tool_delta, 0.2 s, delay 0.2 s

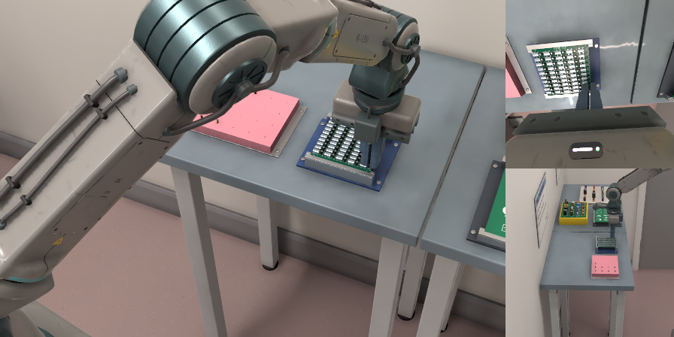R 130 808 711, 0 100 0, 91 0 -42, 3. Camera 1651, -4 76 65, 100 5 0

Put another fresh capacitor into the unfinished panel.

R500500501500500500510
